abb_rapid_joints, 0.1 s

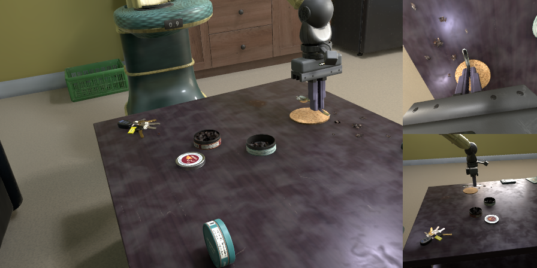R joints -32 75 -12 55 13 48 15, 654 293 45, 7 0 -100, 8 -100 0, 6. Torso joints 361. Camera 1437 -160 419, -88 17 -44, 24 96 -11
MoveAbsJ [-31.7,74.7,-12.0,55.0,13.5,48.0,15.3], vmax, fine, tool0;
g_MoveTo 6.2;
Set_torso [360.6];

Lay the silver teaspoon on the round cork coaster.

MoveAbsJ [-31.5,76.7,-11.8,53.7,13.5,47.1,15.4], vmax, fine, tool0;
g_MoveTo 0.4;
